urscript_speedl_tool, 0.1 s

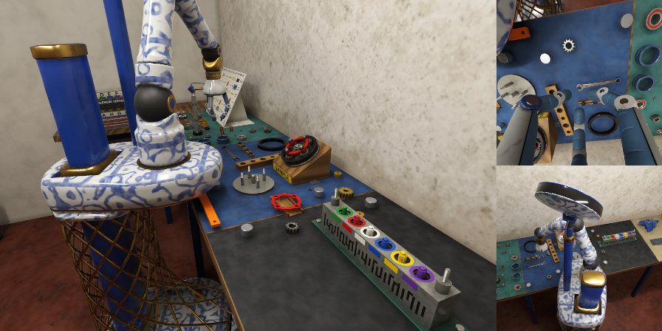R -142 308 1185, 0 100 -1, 31 1 95, 28, tips 0 -22 146, 19 11 146, -19 11 146. Base. Camera 509, -2 41 91, 100 4 0

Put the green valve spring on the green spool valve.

speedl(in_tool([0.331, 0.158, -0.017, -0.02, 0.01, 0.07]), a=5)
rq_move(205)
set_thumb([0.000, 0.000, 0.000])
set_index([0.000, 0.000, 0.000])
set_middle([0.000, 0.000, 0.000])
set_base([-0.003, 0.002, 0.00])
